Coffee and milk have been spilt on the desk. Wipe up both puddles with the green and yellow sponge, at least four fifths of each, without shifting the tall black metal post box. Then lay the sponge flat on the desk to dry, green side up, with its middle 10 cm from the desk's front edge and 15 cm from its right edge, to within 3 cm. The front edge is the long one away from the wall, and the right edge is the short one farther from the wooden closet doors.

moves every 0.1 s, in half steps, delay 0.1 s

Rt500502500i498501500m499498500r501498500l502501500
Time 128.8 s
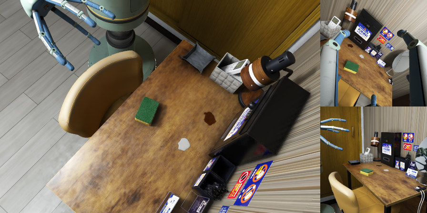C568 R465639348578531446439525425182t500400692i595469692m559581692r441581692l405469692e403572420

Rt500498499i495501501m497496501r503496501l505501501
Rt500506502i483505505m493490503r510486505l517505505
Rt500507502i483505505m493490503r510486505l517505505
Rt500506502i483505504m494491502r510486504l516505504
Rt500504501i483505503m495494501r506492502l510503502
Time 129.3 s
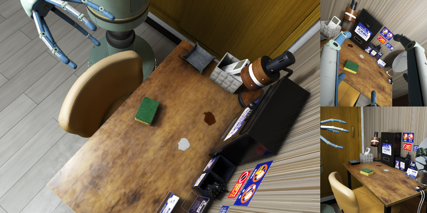C568 R465639348578531446439525425172t500403692i584473695m553573694r448571695l416473695e403572420

Rt500504500i483506502m496495500r504494500l507502500
Rt500504500i483506501m496495500r503496499l505502499
Rt500505501i483506501m496495500r503496500l504501500
Rt500507501i483505500m496495500r504495500l506502500
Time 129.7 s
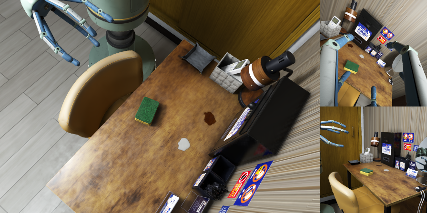C568 R465639348578531446439525425149t500411694i561480699m547564695r457559697l431477697e403572420

Ri483505499m496495499r504495499l506502499
Rt500505500i483505498m497496499r503496499
Rt500505500i483505498m497496499r503496499l504501499
Rt500505500i484505497m496495499r503495499l506502499
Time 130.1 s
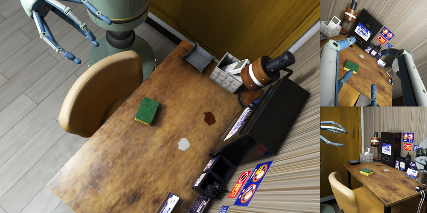C568 R465639348578531446439525425132t500419695i537488698m541557694r462553696l438480696e403572420

Rt500506500i484505496m496495499r503495499l506502499
R502504498500500502500t500507500i484505496m496495499r503496499l505502499
R509510494501498504500t500507499i484505495m497495499r503496499l505502499
R518520489501496508500t500507498i485505494r503496498l505502498
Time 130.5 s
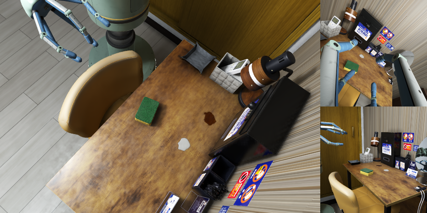C568 R465640348578532446439525425119t500426695i518494694m537551693r465548695l444482695e403572420

R527530483503492514500t500507498i485505493m498498499r503496498l505501498
R535540481503490518500t500509498i485505493r503496498l504501498
R543552478502488522500t500508498i486505492r503496498l504501498e535494439
R549562477501486528500t500505499i486504492r502498499l502501499e545496427
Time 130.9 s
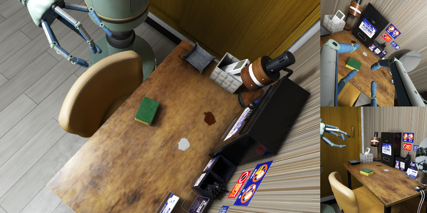C568 R470646345578539451441520422102t500437692i496501685m534547692r470542692l452484692e406572413

R557568477502482532500i487504491e555496423
R560574481501478536500i487504490e567496421
R562578484499476541500i488504490
R563582488498474545500i491503491
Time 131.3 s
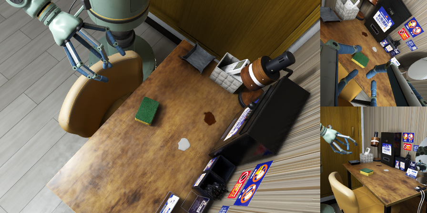C568 R479659341574554460447511416097t500442691i480506676m534547692r471539691l454485691e417572396

R562582493497470547500i494502493
R558582495495466550500i496501494
R555578500491464552500i497501494
R549572503488462555500i498501495
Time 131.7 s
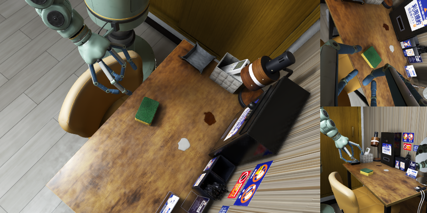C568 R493681339558577476469494405097t500442691i468510663m534547692r471539691l454485691e437573380

R543562502486460555500i498501495
R539552501486458555500i498501495e666494463
R535542500483456554500i498501495e669496477
R528532497481456552500i498501495
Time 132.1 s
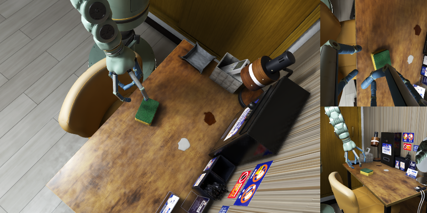C568 R500695340531593481503479402097t500442691i465511656m534547692r471539691l454485691e466573369

R526520495481456550500i499500495
R527508491480458546500i499500495e633506518
R528500489480460544500i499500495e621506527
R526492487479464540500i499500495e612508532
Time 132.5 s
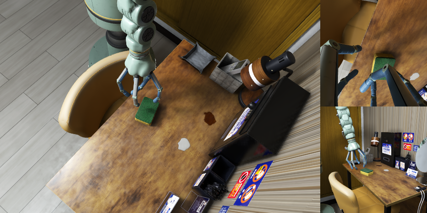C568 R504700339507597476538475411097t500442691i463512650m534547692r471539691l454485691e496573370

R526486487480468536500i499500494e600506536
R526482487481470532500i499500494e586508535
R524482487483474528500i499500494e571508534
R523482490486480523500i499500494e558508530
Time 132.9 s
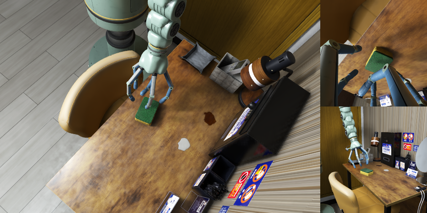C568 R508698335489592462566478428097t500442691i462512643m534547692r471539691l454485691e516575376

R519486492489484518500i500500494
R513488495492488512500i500500495
R506494497495494507500i500500495
R502498498i500500494
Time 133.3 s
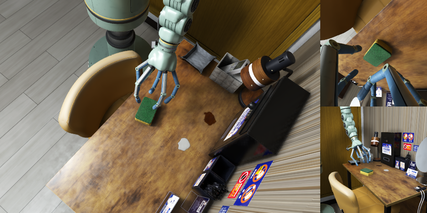C568 R512694332481585451579483441097t500442691i461513634m534547692r471539691l454485691e525575382

Ri500500494
Ri500500494
Ri500500494
Ri500500495
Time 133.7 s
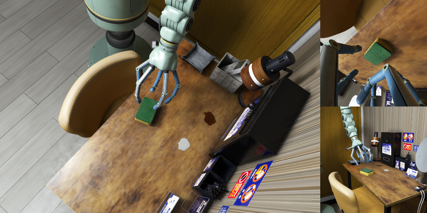C568 R512694332481584450580484442097t500442691i461513627m534547692r471539691l454485691e527576382

R497514494i501500495
R494534487498500500500i501500495
R492552479i501500495
R491560475
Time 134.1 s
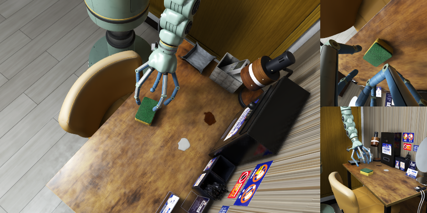C568 R512696331480584450580484442097t500442691i462512620m534547692r471539691l454485691e526579380

R490558477500502500500
R492546481
R495526487498500498500
R497512496
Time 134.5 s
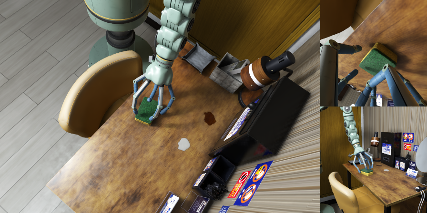C568 R510707326479584450579484441097t500442691i463512616m534547692r471539691l454485691e526590374

R500502500
hold
hold
Rt500516500m492488500r507490500l511504500
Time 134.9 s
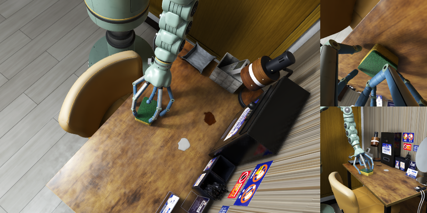C568 R509710325480584449579483441097t500442691i463512616m534547692r471539691l454485691e525592373

Rt500514501m493490501
Rt500513501m493491501
Rt500512501m494491501
Rt500513500m493491500
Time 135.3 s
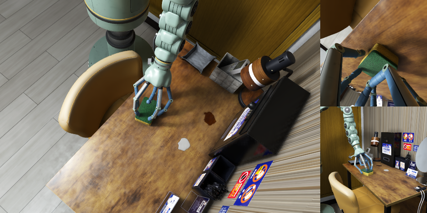C568 R509710325480584449579483441073t500456692i463512616m527538692r478531692l463488691e525592373

Rt500514499m493490499
Rt500512499m493490499
Rm493490499
Rm492490499
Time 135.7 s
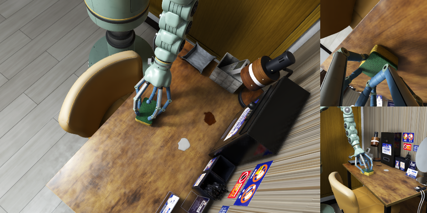C568 R509710325480584449579483441058t500470693i463512616m522531693r478530691l464488691e525592373

Rm492490498
hold
hold
hold
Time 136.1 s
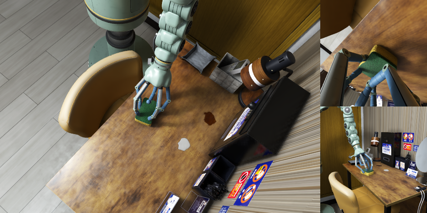C568 R509710325480584449579483441053t500472693i463512616m519526694r478530691l464488691e525592373

R503484495500490500500
R506470489500478500500
R511468480498472500500
R514478475498468500500
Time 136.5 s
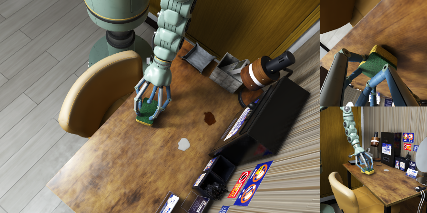C568 R510706324484584447583483447052t500472693i463512616m519526693r478530691l464488691e523589374

R517486472498466500500
R517490470498466500500
R522498465498466500500
R521504461498466498500
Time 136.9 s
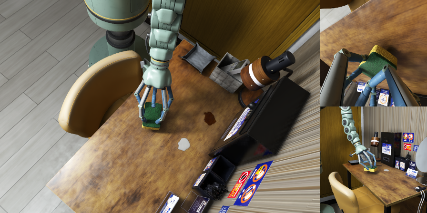C568 R514703318496583444593483469052t500472693i463512616m519526693r478530691l464488691e516586371

R521506461498466498500
R522506463498466498500
R519508470500472498500
R512506477500480498500
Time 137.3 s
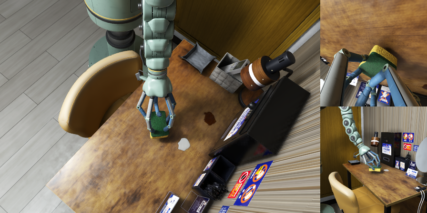C568 R520704310510582444598483492052t500472693i463512616m519526693r478530691l465488691e508588366

R506502487498488498500
hold
hold
hold
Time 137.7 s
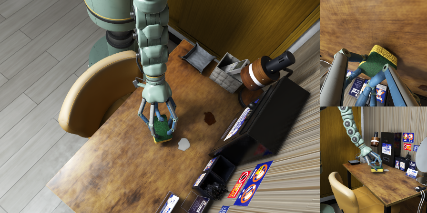C568 R522705307516582445598482502052t500472693i463512616m519526693r478530691l465488691e503590363

R523516490500498500500
R543532482498494500500
R561534477498490500500
R565524478498490498500
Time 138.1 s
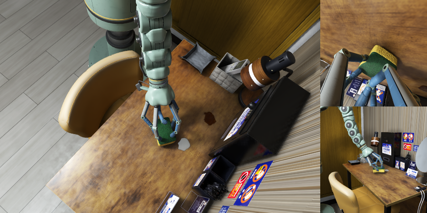C568 R526708305517581444598482504052t500472693i463512616m519526693r478530691l465488691e507594363

R572512481498490498500
R574504492498488498500
R570502516498486500500
R562504539500486500500
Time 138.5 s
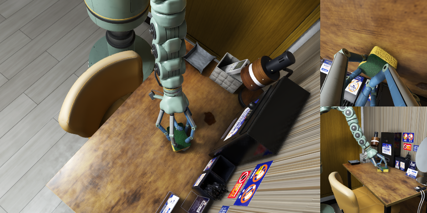C568 R541711301522580445598482512051t500472693i463512616m518524693r478530691l465488691e516599362

R557504555502486500500
R555502557502486500500
R555502557502486500500
R555502557502486500500
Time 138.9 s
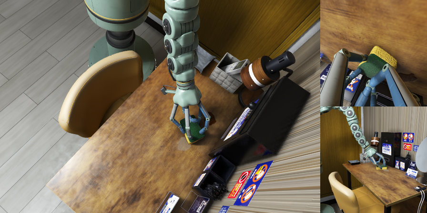C568 R554711311527581448596482522051t500472693i463512616m518524693r478530691l464488691e524598367

R553502557502486500500
R554502559502486502500
R553502555502486500500
R551500545500486500500
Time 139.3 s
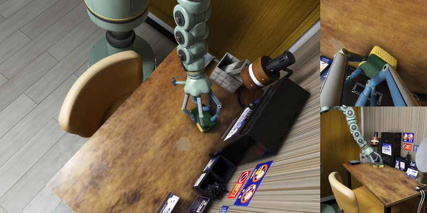C568 R565711322532581451594482531051t500472693i463512616m517524693r478530691l464488691e533597374

R536500520
R517500491
R487502464500506498500
R464502448500510498500
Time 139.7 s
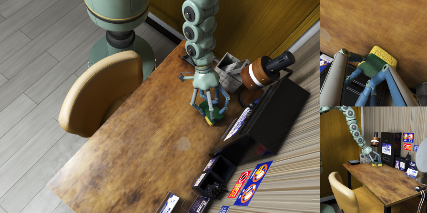C568 R572711327534581453592483536051t500472693i463512616m518524693r478530691l464488691e537597377

R448502440500512498500
R442500439500514500500
R442500439500514500500
R442502439498514500500
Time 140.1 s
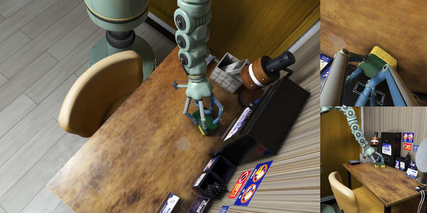C568 R565711318532581450593482530051t500472693i463512616m518525693r478530691l465489691e530598371

R442502438498516500500
R444502441498514500500
R443502443498514498500
R443502443498514498500
